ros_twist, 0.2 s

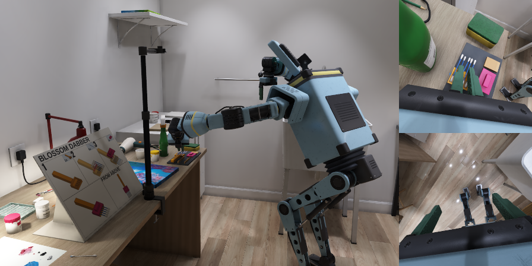R 363 43 298, 0 0 -100, 0 -100 0, 110. L 489 613 48, 48 -46 -74, -68 -73 1, 10. Base. Camera -957 1633 556, 76 -61 -23, -62 -78 -1

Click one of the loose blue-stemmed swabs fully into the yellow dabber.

right_twist: {linear: {x: 0.000, y: 0.000, z: 0.000}, angular: {x: 0.00, y: 0.00, z: 0.00}}
right_gripper: {position: 0.110}
left_twist: {linear: {x: -0.007, y: 0.037, z: -0.028}, angular: {x: -0.01, y: -0.01, z: -0.80}}
left_gripper: {position: 0.010}
cmd_vel: {linear: {x: 0.000, y: 0.000}, angular: {z: 0.00}}
